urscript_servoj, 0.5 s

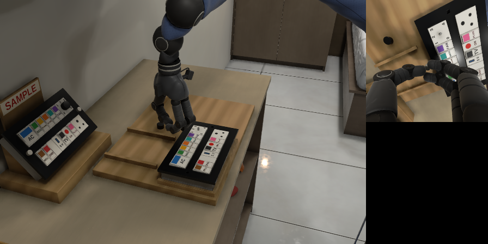R joints 122 16 -116 94 -72 30 23, 787 -3 105, -2 0 -100, -80 60 1, 0, tips 0 -14 159, 15 10 161, -15 3 159. Torso joints 467. Base. Camera 587 876 697, 16 -83 -54, -98 -18 -1
servoj([2.1357, 0.2729, -2.0285, 1.6344, -1.2552, 0.5321, 0.3931])
rq_move(255)
set_thumb([0.000, -0.014, 0.159])
set_index([0.015, 0.010, 0.161])
set_middle([-0.015, 0.003, 0.159])
set_torso([0.467])
set_base([0.000, 0.000, 0.0000])

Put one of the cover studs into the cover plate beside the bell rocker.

servoj([2.1545, 0.1256, -1.9912, 1.6464, -1.1879, 0.5670, 0.5792])
set_thumb([0.000, -0.010, 0.156])
set_index([0.015, 0.005, 0.159])
set_torso([0.466])
set_base([0.000, 0.000, 0.0002])
